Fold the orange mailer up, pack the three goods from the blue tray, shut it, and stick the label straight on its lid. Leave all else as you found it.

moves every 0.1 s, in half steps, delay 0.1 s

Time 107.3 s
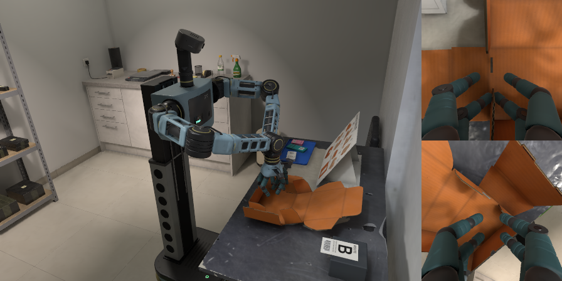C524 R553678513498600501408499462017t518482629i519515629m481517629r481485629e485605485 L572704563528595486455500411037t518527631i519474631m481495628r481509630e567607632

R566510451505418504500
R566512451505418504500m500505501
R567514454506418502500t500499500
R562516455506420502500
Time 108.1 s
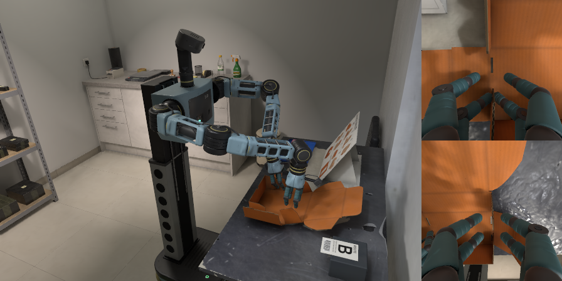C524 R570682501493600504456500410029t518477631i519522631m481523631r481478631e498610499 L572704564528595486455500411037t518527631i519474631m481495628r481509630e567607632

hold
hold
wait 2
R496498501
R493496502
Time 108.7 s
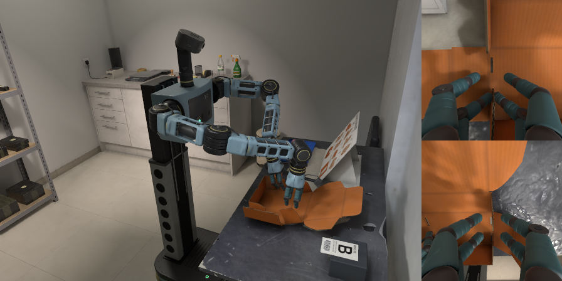C524 R570682501493600503456500410029t518477631i519522631m481523631r481478631e498610499 L572704564528595486455500411037t518527631i519474631m481495628r481509630e567607632

hold
R496498501
hold
hold
hold
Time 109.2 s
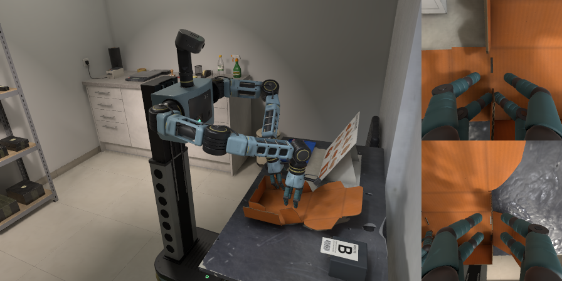C524 R569682501493600503456500410029t518477631i519522631m481523631r481478631e498610498 L572704564528595486455500411037t518527631i519474631m481495628r481509630e567607632

R495518503t500505500i500495500m500495500r500506500
R495538503
R492554504t500505500i500495500
R492560504t500505500i500495500m500495500r500506500
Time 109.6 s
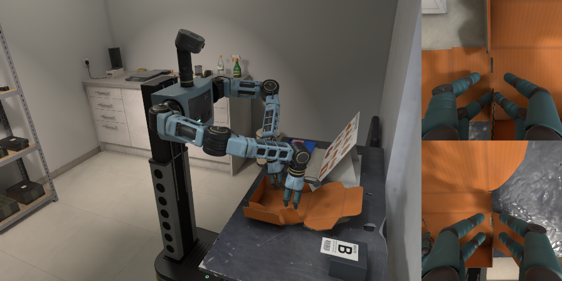C524 R569687501493600503456500410020t518482631i519518631m481518631r481483631e498613499 L572704564528595486455500411037t518527631i519474631m481495628r481509630e567607632

R492560504498498499500t500505500i500495500m500495500r500506500
R492558504t500505500i500495500m500495500r500506500
R495540503t500505500i500495500m500495500r500506500
R496522501t500505500i500495500m500495500r500506500
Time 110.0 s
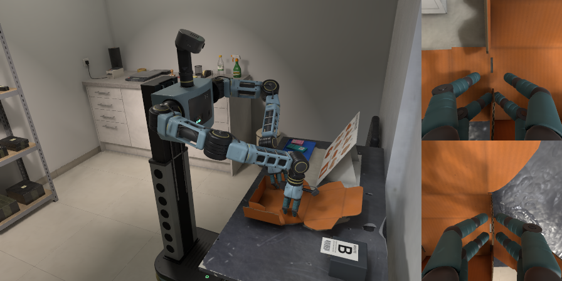C524 R568696502493600503456499410009t518488631i519513631m481513631r481489631e499617502 L572704564528595486455500411037t518527631i519474631m481495628r481509630e567607632

Rt500505500i500495500m500495500r500506500
Rt500505500i500495500m500495500r500505500
Rt500505500i500495500m500495500r500501500
R496498501501500498500t500506497i500490496m500490496r500511495
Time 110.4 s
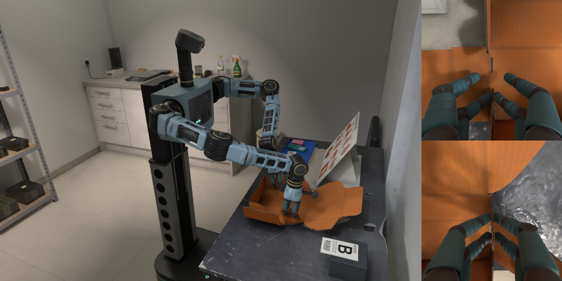C524 R568697502493600503456499410000t518493632i519509632m481509632r481493632e499618502 L572704564528595486455500411037t518527631i519474631m481495628r481509630e567607632

R493498502496500492500t500517489i500473483m500473483r500528481
R486496506494500486500t500527480i500461467m500461467r500541465
R481494507491500481500t500529478i500459462m500459462r500542460
R478494510490500478500t500528479i500460463m500459463r500541461
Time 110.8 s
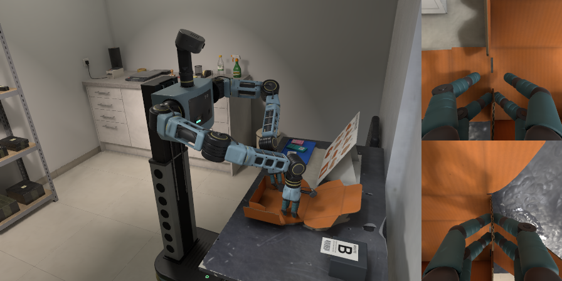C524 R567697502499600500456499410000t518495629i519507630m481507630r481495631e495616496 L572704564528595486455500411037t518527631i519474631m481495628r481509630e567607632

R477496512490500478500t500527481i500460464
R477496512490500478500r500541462e466480460
R477498512490500478500e471480466
R479498512490500478500
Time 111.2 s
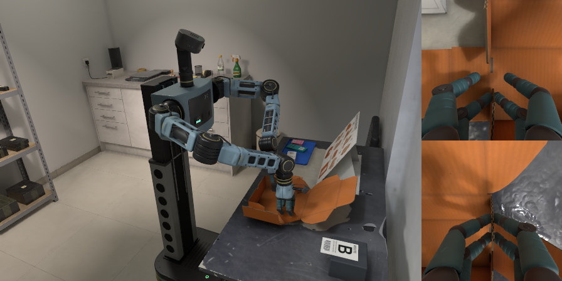C524 R564696503512599493456499410000t518495629i519507630m481507630r481495631e489613489 L572704563528595486455500411037t518527631i519474631m481495628r481509630e567607632

R477502512490500478500
R479502512492500479500
R479504512490498478500
R479504512490498480500
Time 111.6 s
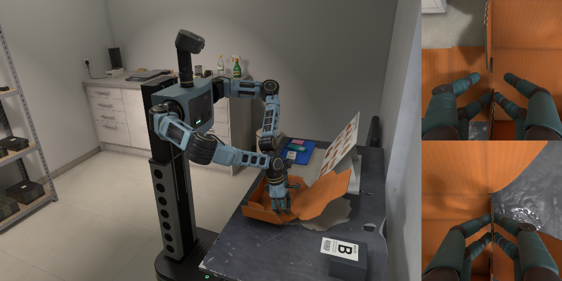C524 R561697505526596487456500410000t518495629i519507630m481507630r481495631e484611484 L572704564528595486455500411037t518527631i519474631m481495628r481509630e567607632

R479506512490498480500
R479506512490500480500
R479510512490500480500
R479510512490498480500
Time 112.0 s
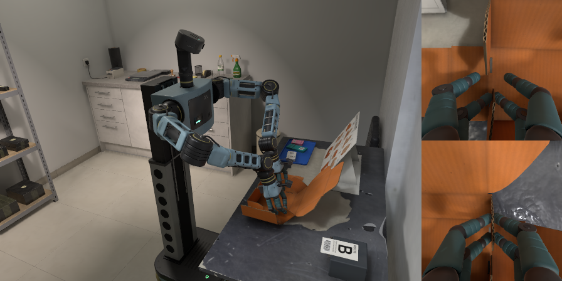C524 R559697506536591481455499410000t518495629i519507630m481507630r481495631e480611482 L572704564528595486455500411037t518527631i519474631m481495628r481509630e567607632

R480514510490498480500
R480516510490498480500
R480518510490498480500
R482520511490498480500
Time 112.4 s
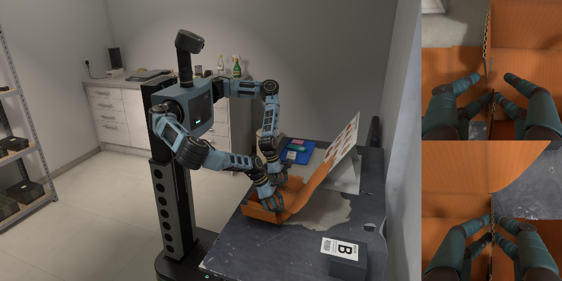C524 R556698507548585476456500410000t518495629i519507630m481507630r481495631e477614480 L572704564528595486455500411037t518527631i519474631m481495628r481509630e567607632

R482522511491500481500
R482522511491500482500e493522502
hold
R492518506497498497500
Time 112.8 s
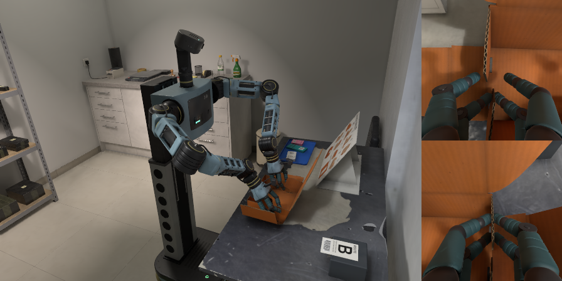C524 R554699509558576471456500410000t519495629i519507630m481507630r481495631e475617480 L572704564528595486455500411037t518527631i519474631m481495628r481509630e567607632

hold
R495514503
hold
hold
R495512503499500502500
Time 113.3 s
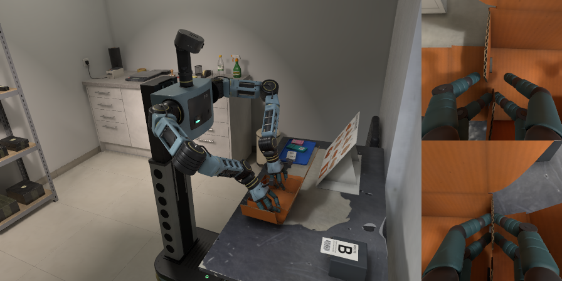C524 R554699509559575471456500410000t519496629i519507630m481507630r481495631e475617480 L572704564528595486455500411037t518527631i519474631m481495628r481509630e567607632

R494512505498500499500
R494510506499500497500e520488508 L501502503
R495510509497498497500e541462515
R494508513497498495500e568434530 L503500505
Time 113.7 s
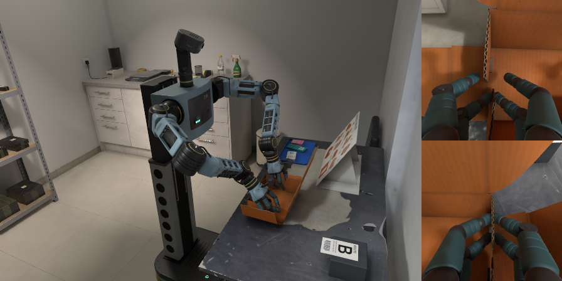C524 R554700509561573469455500411000t519496629i519507630m481507630r481495631e477616481 L572704564528595486455500411037t518527631i519474631m481495628r481509630e567607632

R494506506497498497500e579416542
R494504500496500499500e565432539
Re542454528
hold
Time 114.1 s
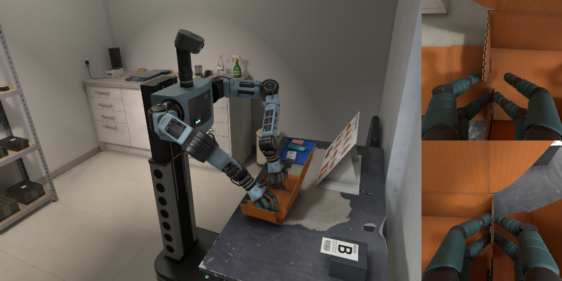C524 R553700510564570468456500410000t519495629i519507630m481507630r481495631e487605486 L572704564528595486455500411037t518527631i519474631m481495628r481509630e567607633

hold
hold
R499504497
Lt500485500i500510501r500492498
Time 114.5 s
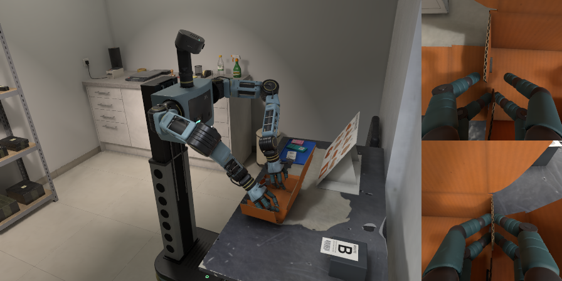C524 R553700510564570468456500410000t519495629i519507630m481507630r481495631e488604487 L572704564528595486455500411037t518527631i519474631m481495628r481509630e567607633

Lt500482500i500517496r500489497
Lt500481499i500517496r500488497
Li500517494r500486496
Li500515495r500485494
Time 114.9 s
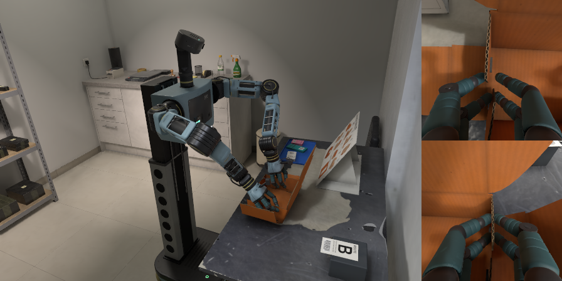C524 R553700510564570468456500410000t519495629i519507630m481507630r481495631e488604487 L572704564528595486455500411001t518507630i519490628m481494628r481509631e567607633

Li500514495r500482491
Lt501496499i500514494
hold
hold
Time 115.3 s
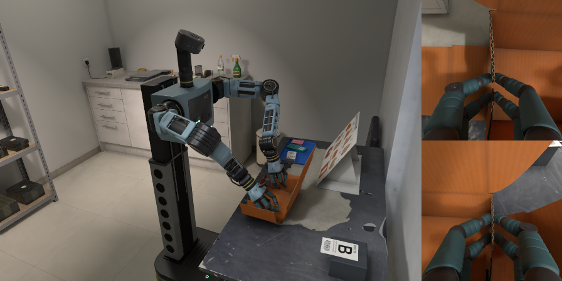C524 R553700510564570468456500410000t519495629i519507630m481507630r481495631e488604487 L572704564528595486455500411000t519509631i519494628m481493628r481507631e567607633

hold
Rt500515492i500476486m500476485r500525484
Rt500499500i500499500m500499500r500499500
Rt500498500i500502500m500502500r500498500
Rt500496500i500504500m500504500r500496500
Rt500493501i500507500m500507500r500491500
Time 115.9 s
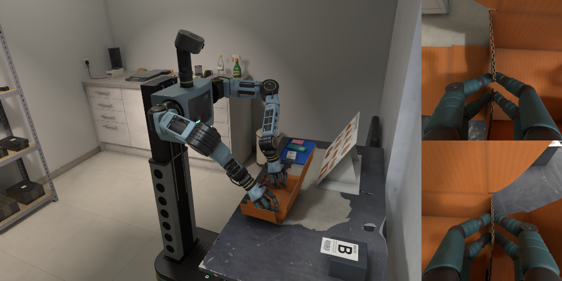C524 R553700510563570468456499410002t519492629i519510630m481510631r481492631e488604487 L572704564528595486455500411000t519509631i519495628m481493628r481507631e567607633

R501500498t500491501i500508500m500507500r500490500
Rt500494501i500505500m500505500r500493500
Rr500497500
Ri500500501
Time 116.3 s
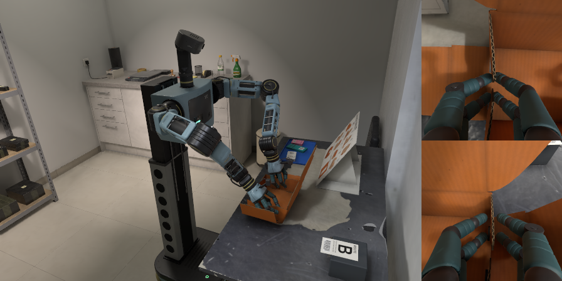C524 R553700510563571468456499410016t519485631i519516630m481516631r481483631e488604487 L572704564528595486455500411000t519509631i519495628m481493628r481507631e567607633

hold
R500498500505502510500e497494497
R502496501514504528500e488492490
R504494499522508543500e485486487
R504492501529510553500e488490490
